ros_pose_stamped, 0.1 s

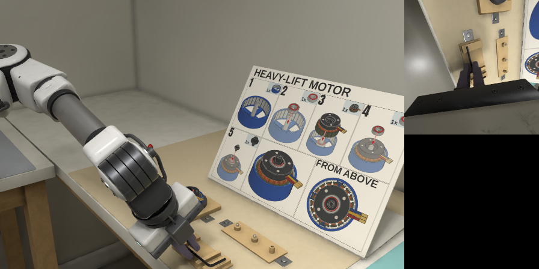R 614 -190 889, 52 -6 -85, 82 -22 52, 8. Base. Camera 142 -568 1332, 75 56 -36, 60 -80 0
pose: {position: {x: 0.6142, y: -0.1898, z: 0.8890}, orientation: {x: 0.758, y: 0.593, z: 0.194, w: 0.191}}
gripper: {position: 0.0081}
base: {forward: 0.0000, left: 0.0000, turn_left: 0.000}

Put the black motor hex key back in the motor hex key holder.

pose: {position: {x: 0.6009, y: -0.1884, z: 0.9192}, orientation: {x: 0.758, y: 0.593, z: 0.194, w: 0.190}}
gripper: {position: 0.0091}
